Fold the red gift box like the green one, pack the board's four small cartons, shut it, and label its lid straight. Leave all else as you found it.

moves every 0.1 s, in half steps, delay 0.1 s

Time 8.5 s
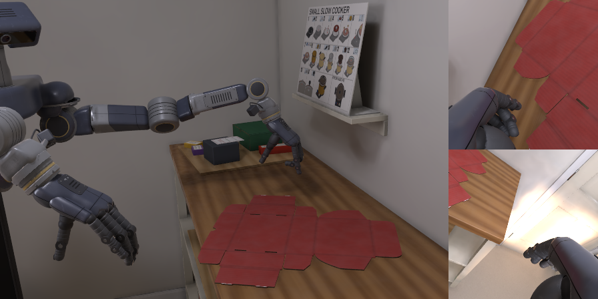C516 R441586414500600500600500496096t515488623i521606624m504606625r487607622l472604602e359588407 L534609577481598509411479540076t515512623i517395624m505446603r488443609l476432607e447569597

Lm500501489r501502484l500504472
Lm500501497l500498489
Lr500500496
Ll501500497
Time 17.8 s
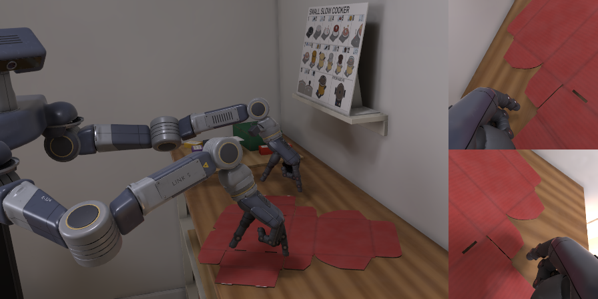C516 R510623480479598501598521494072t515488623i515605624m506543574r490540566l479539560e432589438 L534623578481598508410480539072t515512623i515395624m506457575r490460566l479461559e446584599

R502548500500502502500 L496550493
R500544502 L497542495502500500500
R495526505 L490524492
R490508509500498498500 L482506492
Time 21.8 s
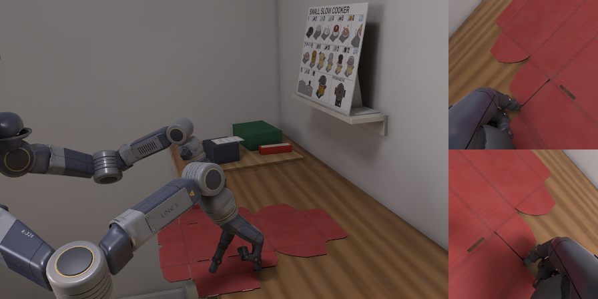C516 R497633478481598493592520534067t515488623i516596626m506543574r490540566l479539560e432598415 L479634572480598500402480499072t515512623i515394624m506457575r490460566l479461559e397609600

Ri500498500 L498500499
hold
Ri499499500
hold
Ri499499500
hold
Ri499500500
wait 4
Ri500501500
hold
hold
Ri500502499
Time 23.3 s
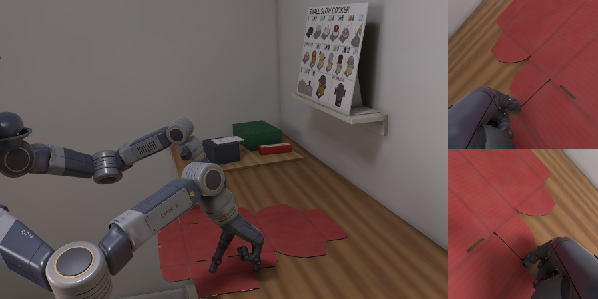C516 R497633478481598493592520534067t515488623i515596626m506543574r490540566l479539560e432598415 L479634572480598500402480498072t515512623i515394624m506457575r490460566l479461559e397609600

Ri500503499 Li501501500
hold
hold
hold
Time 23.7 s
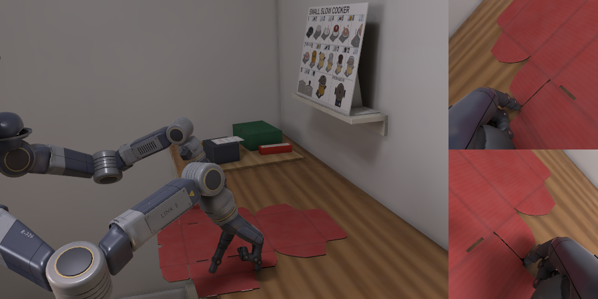C516 R497633478481598493592520534067t515488623i515597626m506543574r490540566l479539560e432598415 L479634572480598500402480498072t515512623i515394623m506457575r490460566l479461559e397609600

Li500502500
Li500503501
Li500505501
Li500506502
L498500500i500507502
Li501507502
Ri500501500 Li501508502
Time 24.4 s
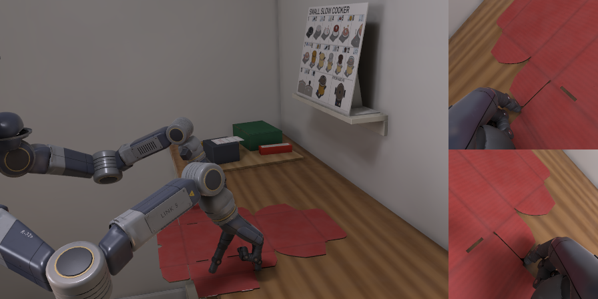C516 R497633478481598493592520534068t515488623i515597626m506543574r490540566l479539560e432598415 L479634572480598500402480499070t515512623i515399624m506457575r490460566l479461559e397609600

Li501507502
Li500507502
hold
hold
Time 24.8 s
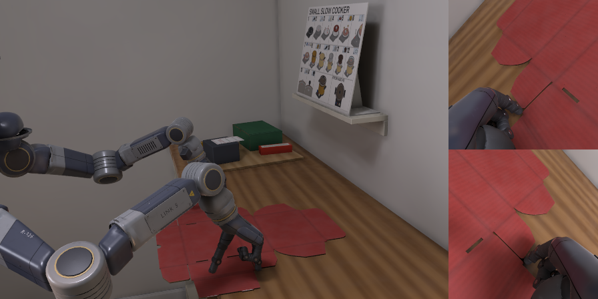C516 R497633478481598493592520534068t515488623i515597626m506543574r490540566l479539560e432598415 L479633572480598500402480498067t515512623i516403626m506457575r490460566l479461559e397609600

hold
R500480500500498500500t500508501i500496501 L496482499500502502500
R502462501503496495500t500516501i500489500 L494466493500506502500i500503500
R512464505513486484500t500515501 L486470470500526498500i500493498
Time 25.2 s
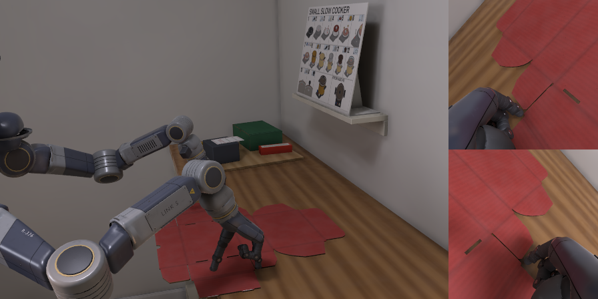C516 R498630478483598494591518536057t515496624i515592627m506543574r490540566l479539560e433596415 L478630572479598500402479501065t515512623i516407627m506457575r490460566l479461559e398607600

R520476505520474474500t500512500 L478488448497548497500i500488497
R526484506525468469500t500513500i500492499 L473500435498560499500i500489498
R529486507528464466500t500513500i500491499 L472502433498562499500
R529490507528464466500t500511500i500489500 L471502433497564497500e506506490
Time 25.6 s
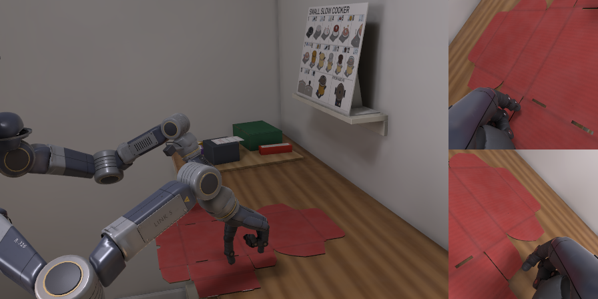C516 R505626480504599510582491557034t515513624i515580625m506543574r490540566l479539560e428604410 L474629559483598507410481540071t515512623i515395624m506457575r490460566l479461559e398609598

R531490507528466466500t500501500i500497500 L469504434497564497500e506504490
R531490507528466466500t501511498i501488498m500500498r500501498l500500498 L469504436497562497500
R528492505528466466500t500502500i500497500m500501500r500501500l501500500 L471502435497562497500
R526498504527468468500t500503500m500500501r500500501 L471502435497564497500
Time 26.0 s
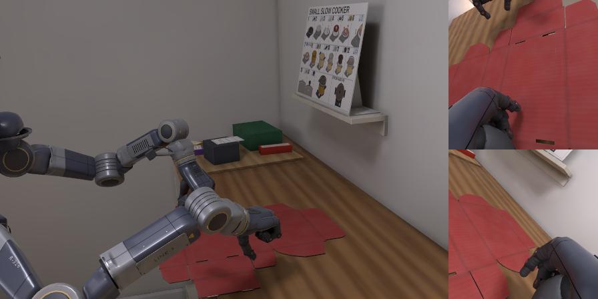C516 R511623482521593531562463569021t516521624i516571625m506544573r490540565l479539559e424613411 L468630547489599511434484574070t515512623i516396624m506457575r490460566l479461559e399610597

R520506505524470473500t500506499i500494499m500499500r500500501l501500500 L472504439498560499500
R511516503520474480500t499500500i499500500m500500501l500500501 L481510459498540499500
R505522503517480487500i499502500 L489516482498518500500
R500526502518482489500 L495520495
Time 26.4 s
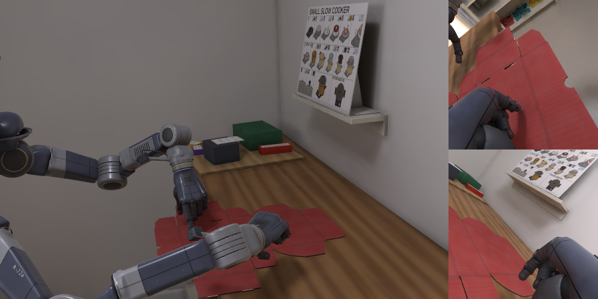C516 R516625484527581552539441571018t515523624i515570625m506543574r490540566l479539560e423620417 L464632536495599513465486593070t515512623i516396624m506457575r490460566l479461559e403611592

R499528502516482490500 L498520500500500500500
R499524504515484492500 L499514502
R498518509513488493500m500500499 L499510502
R498510515507492496500 Li499497499
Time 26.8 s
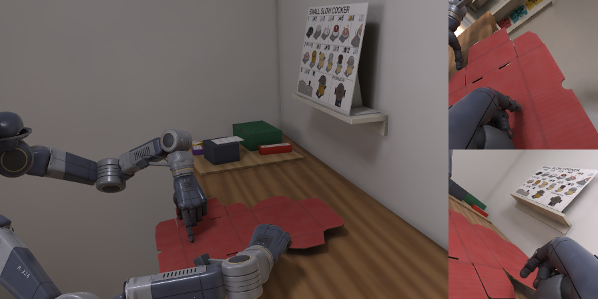C516 R516631485525572565526431567022t515521624i515573625m506544575r490540566l479539560e424623423 L464635535495599513466487593071t515512623i516396624m506457575r490460566l479461559e402613591

R495504522
R495500522
R495500520t501500500 L498498500
R497500511 L502490500i499498499
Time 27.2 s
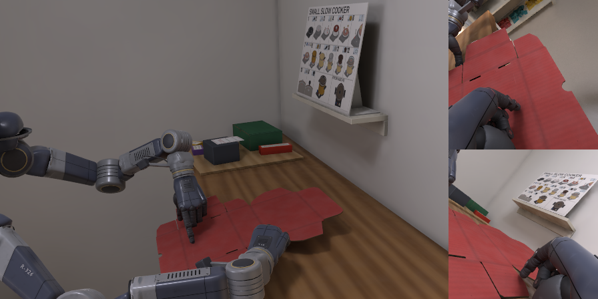C516 R516632489524570567524429566022t514521624i515573625m506544574r490540566l479539560e425623426 L464635535495599512466487593071t515512623i515395624m506457575r490460566l479461559e402614591

L510480499500500500500
Rt501500501 L529484493495504497500e520476491
L549492483488508495500
L561504480484510496500i501499500
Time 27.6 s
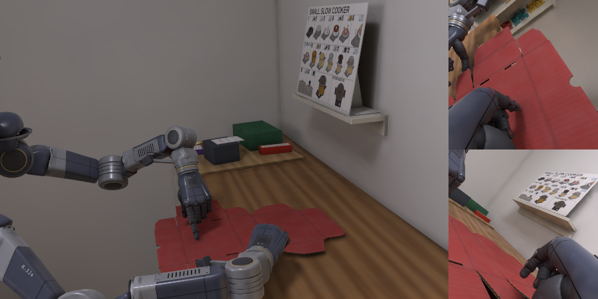C516 R516632490524571567524429566021t515522624i515573625m506544574r490540566l479539560e425623426 L469633534497599510468490594071t515512623i515395624m506457575r490460566l479461559e404611590

Rt500498500 L559514481486512495500
L536526487491508496500
R497496503 L509532496
R497488513496500501500e507488496 L499532502
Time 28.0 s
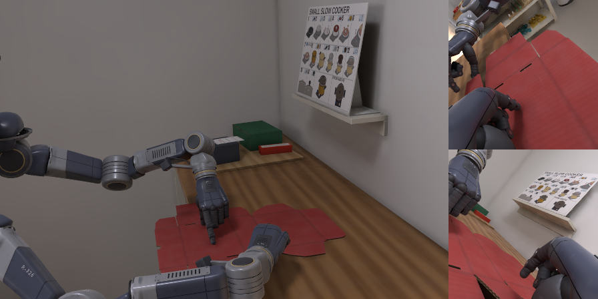C516 R516632490524571567524429566021t515522624i515573625m506544574r490540566l479539560e425623426 L479636530499600501475499597072t515513623i516394624m506457575r490460566l479461559e409609583

R498480525492498502500 L497536503i499500500
R500470531488498503500 L499538502
R499466535485498506500 L499538504t501498501
R498468542483498506500t501502500
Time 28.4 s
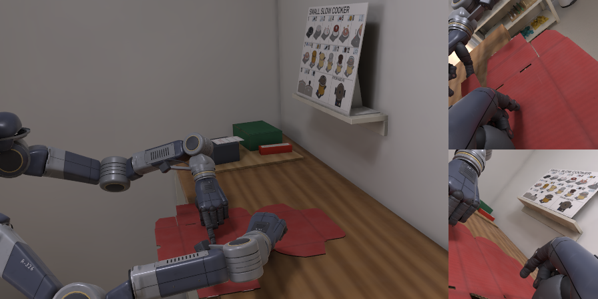C516 R514626496521577561525436572024t514519625i515573625m506544574r490540566l479539560e428618426 L479636530501600499475501597073t514514622i515395624m506457575r490460566l479461559e409610583

R498474548483498506500 Lt501497501
R494484551485498506500t501503500 Lt501496501
R494494551488500503500
R494504551490500502500t501504500 Li500499500
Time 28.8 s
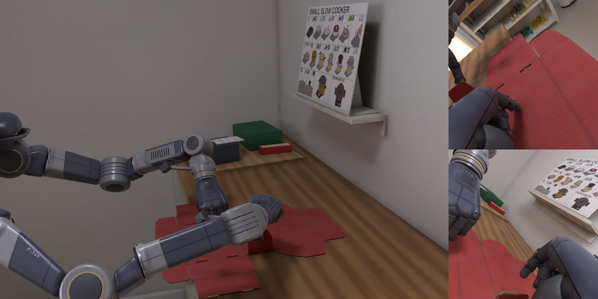C516 R513622505517583553526445579024t515519625i515573625m506544574r490540566l479539560e432614428 L479636530501600499475501597073t515514622i515395624m506457575r490460566l479461559e409610583

R494512549492498502500e511488520 Lt501496502
R495522545e504498517
R495530538500498500500 Lt501495502
R497534528500498502500 Li500498499
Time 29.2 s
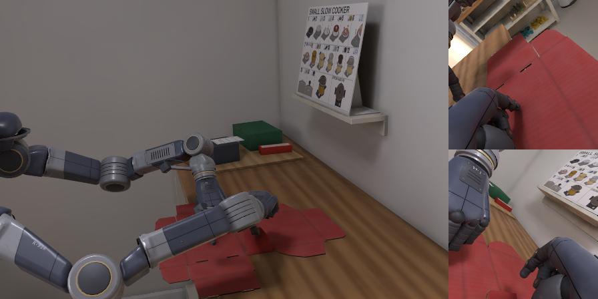C516 R512625515516586549526448582022t515522625i515573625m506544574r490540566l479539560e434612433 L479636530501600500475501597073t515514622i515395624m506457575r490460566l479461559e409610583

R499528519498498500500
R499498511491496496500t500501499 Lt501494501
R497464505483494492500t500500499
R496434499478492487500 Li499498499
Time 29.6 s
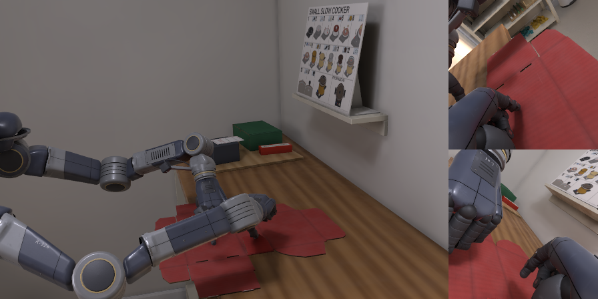C516 R511627518516588545523452585020t516523624i515573625m506544574r490540566l479539560e434612436 L479636530501600500475501597072t515513622i516395624m506457575r490460566l479461559e409610583

R496424491473490482500t500499500 Lt502495502
R495444470464480474500t499499500e517434485 Lt501499501
R495476448457470468500e511442479 Lt500502500
R497498433451466463500 Lt500504499
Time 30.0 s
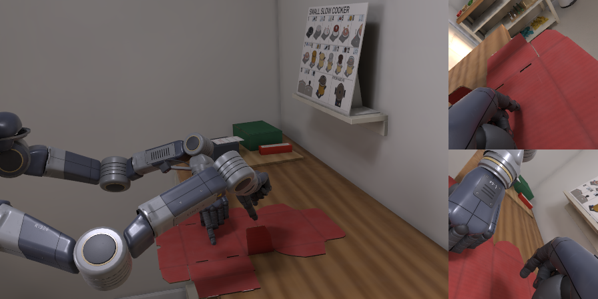C516 R510615513527592526505471596021t515522624i515573625m506544574r490540566l479539560e438600434 L479637530501600499475501597072t515513622i515395624m506457575r490460566l479461559e409610583

R499506432452466465500
R499504457470478479500 Lt500501499i500497499
R500502485488492493500
hold
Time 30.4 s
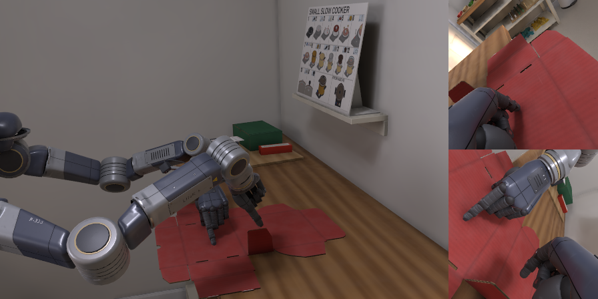C516 R510615501543590508482500598021t515522624i515573625m506544574r490540566l479539560e438593429 L479637530501600499475502597073t515515621i515395624m506457575r490460566l479461559e409610583

Li500497499
hold
hold
R502502501
hold
R502502501
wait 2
R504520499506498499500t500504500i500496500
